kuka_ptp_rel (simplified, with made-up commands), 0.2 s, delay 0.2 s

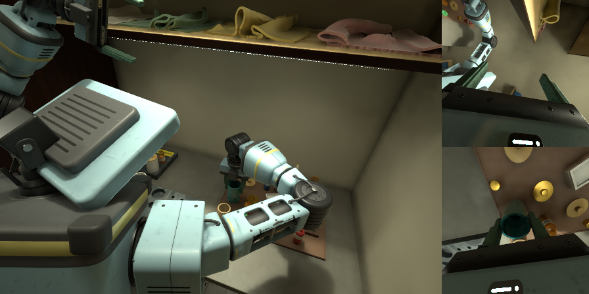R joints 107 70 -82 108 87 -92 59, 461 -393 81, 0 -1 -100, -37 -93 1, 54. L joints 143 2 -44 66 -55 72 -102, 355 -130 647, -22 -92 -32, -4 -31 95, 110. Torso joints 416. Base. Camera -203 -317 734, 82 -2 -57, 0 -100 3

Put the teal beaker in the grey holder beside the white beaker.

R: PTP_REL {A1 1.74, A2 -4.24, A3 0.65, A4 1.72, A5 1.37, A6 -2.12, A7 2.99}
R: GRIP(45.6)
L: PTP_REL {A1 -0.19, A2 0.03, A3 -0.05, A4 0.12, A5 -0.02, A6 -0.06, A7 -0.01}
